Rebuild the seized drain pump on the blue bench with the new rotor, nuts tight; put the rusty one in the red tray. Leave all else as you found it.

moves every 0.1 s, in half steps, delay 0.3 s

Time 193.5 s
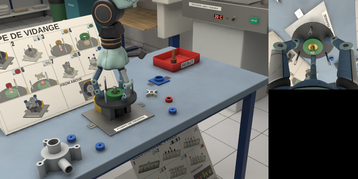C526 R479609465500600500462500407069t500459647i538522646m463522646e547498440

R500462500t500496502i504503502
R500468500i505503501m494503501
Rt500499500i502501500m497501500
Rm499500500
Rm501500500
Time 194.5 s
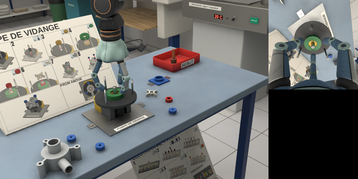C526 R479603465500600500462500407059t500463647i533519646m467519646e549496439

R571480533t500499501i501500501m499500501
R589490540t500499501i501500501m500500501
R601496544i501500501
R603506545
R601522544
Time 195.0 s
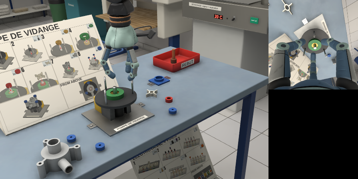C526 R488595470500600500462500407050t500467646i528517646m471517646e558488439

R589544540
R571568533
R547578522
R526574511
R512560504
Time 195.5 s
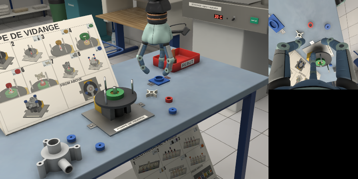C526 R515599481499600500462499407052t500466647i529517647m471517647e571481442

R504542502
R502524501
R500510500
hold
hold
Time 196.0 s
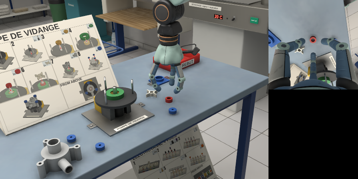C526 R522617484500600500462500407052t500466647i529517647m471517647e567487449

R500512500t500507500i495497500m505497500
R500524500
R499530502t500507500i495497500m505497500
R499530502t500503499i498499499m503499499
R500526500t500506498i493496498m507496498
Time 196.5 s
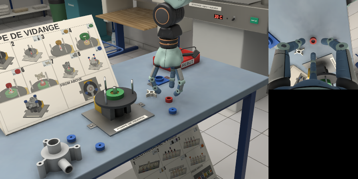C526 R522619484500600500462500407050t500467647i529516647m471516647e566488450

R500518500t500501500i498499500m502499500
R500510500
hold
R500500500t500499500
hold
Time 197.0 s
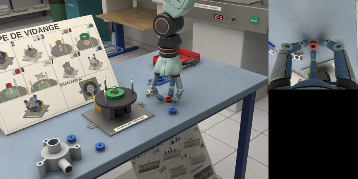C526 R522626485500600500462500407032t500476646i521512646m479512646e562492453

Rt500506500i496498500m504497500
Rt500506500
Rt500506500i496498500m505497500
Rt500506500i496497500m505497500
Rt500506500i496497500m505498500
Rt500506500i496497500m505497500
Rt500503498i497498498m504498498
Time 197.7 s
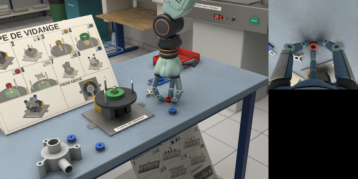C526 R522626485500600500462500407026t500480647i519511647m482510647e562492453

Rt500506497i492496496m508495496
Rt500509495i488494494m512493493
hold
R500498500
R500480500
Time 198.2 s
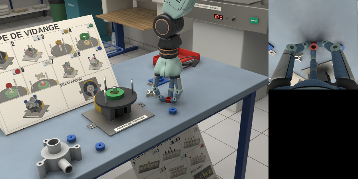C526 R522626485500600500462500407020t500483647i517510647m484509647e562492453

R500460500i489493494
R499436497
R491416495
R476398490
R462394482
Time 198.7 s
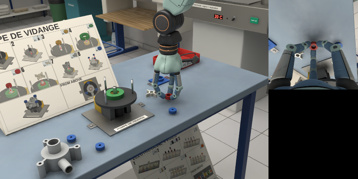C526 R522622485500600500462500407019t500484647i516510646m485509647e564490451

R438406472
R414430461
R394458456
R387484452
R392502452
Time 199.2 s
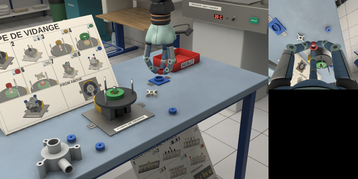C526 R514596481500600500462500407019t500484647i516509646m485509647e571481441

R401512457
R425522467
R449530477
R473530490i490494495m510492494
R492528498
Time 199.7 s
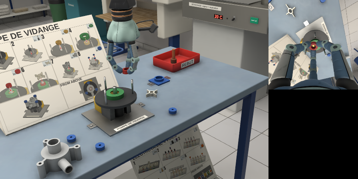C526 R486592469501600500462501407019t500484647i516509646m485509647e557489439

R502516501
hold
R500500500
hold
hold
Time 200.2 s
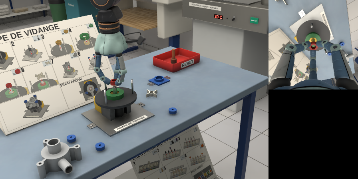C526 R479599466500600500462500407019t500484647i516509646m485508647e550494439

R500506500
R500510500
R500512500
R500512500
R500512500
R500510500
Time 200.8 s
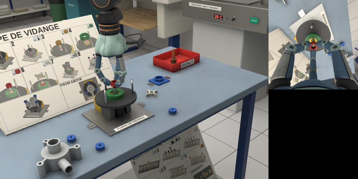C526 R479600466500600500462500407019t500484647i516509646m485508647e550495439

R500510500
R502512501
R502512501
R500510500
R498512499
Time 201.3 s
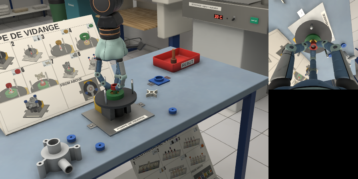C526 R478603466500600500462500407019t500484647i516509646m485508647e549496439

R500512500m511494494
R500512500
R500500500
hold
hold
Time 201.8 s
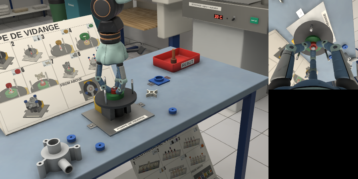C526 R479606466500600500462500407019t500484647i516509646m485508647e548497440

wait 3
Rt500507497i491495496m509494495
Rt500503498i496498498m504497498
Rt500499500i501500500m499500500
Rt500497500i503501500m498502500
Rt500496500i504502500m496503500
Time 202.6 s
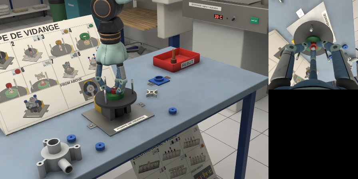C526 R479606466500600500462500407019t500484646i516510646m485509646e548497440

Rt500492500i506503500m494504500
Ri503502500m496502500
Rt500496500
hold
hold
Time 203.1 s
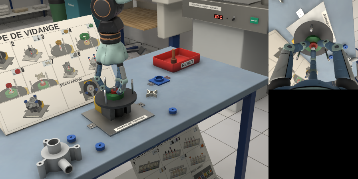C526 R479606466500600500462500407029t500479647i520512646m480511647e548497440

R500484500t500497500i502501500m497502500
R502466501
R504456505500502500500i502501500m498501500
R510454512500504500500
R526464532500508500500
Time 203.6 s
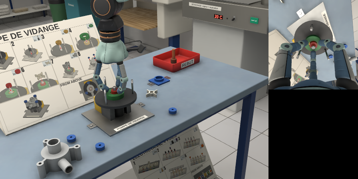C526 R479604466500600500462500407036t500473647i522513646m477513647e549496440

R547476556498510499500
R563488574498510499500
R569496584500510500500
R572514586501510498500
R569532584501512498500
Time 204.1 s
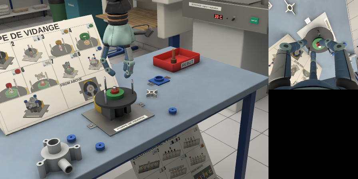C526 R486594475500600500457499410039t500472647i524514647m476514647e555491441

R557558568501512498500
R542578549500510500500
R524580528500510500500
R510570515503512499500
R504554505503512499500
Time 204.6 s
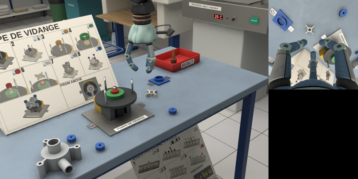C526 R504603495500600499448499415039t500472647i524514647m476514647e561491450

R502536501500510500500
R500516500
R500504500
hold
hold
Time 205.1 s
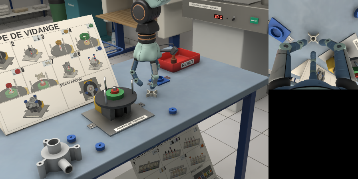C526 R506618498500600499440500420039t500472647i524514647m476514647e558499457

R500514500502502501500
R500526500
R500530500500502500500
R500528500
R499524502
R500520500
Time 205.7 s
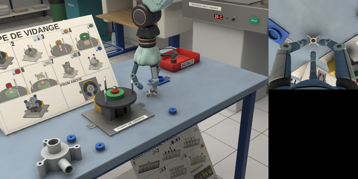C526 R506622498500600500439500421039t500472647i524514647m476514647e557500457

R500512500
hold
hold
Rt500505500i496498500m504498500
hold
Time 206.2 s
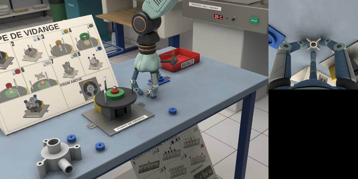C526 R506627498500600500439500421039t500472646i524514646m476514646e555503459

Rt500505500i496498500m504498500
Rt500505500i496497500m504497500
Rt500505500i496497500m504497500
Rt500505500i496497500m504497500
Rt500505500i496498500m504498500
Rt500499500i499500500m504498500
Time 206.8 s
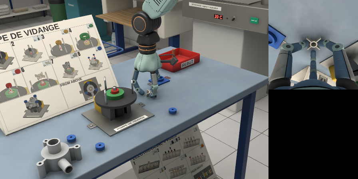C526 R506627498500600500439500421029t500478647i520512647m480511647e555503459

Rt500499500m504498500
Rm505498500
Rm505498500
Rm505497500
Rm505497500
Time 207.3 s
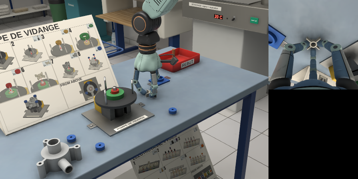C526 R506627498500600500439500421021t500480647i517510647m486508647e555503459

Rm505497500
Rm505497500
Rt500504498i496497498m502498498
Rt500507497i492495496m505497496
Rt500509497i490493495m506496495
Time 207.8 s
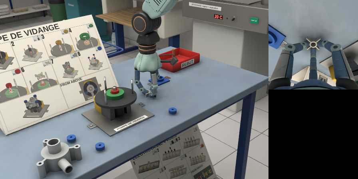C526 R506627498500600500439500421016t500480647i517510647m493504647e555503459

R500490500t500506498i493495497m505497497
R500474500i493494497m504498497
R499450497i494494497
R497430496
R491412491
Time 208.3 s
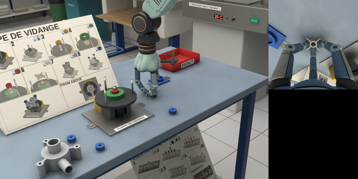C526 R506626498500600500439500421012t500482646i515510646m495503645e555503459

R483398480t500506497i493493496
R469396465
R455412449t500507497i492492496m505497498
R438438433t500508497i491492495m506496497
R425466420498498499500t500509496i490491494
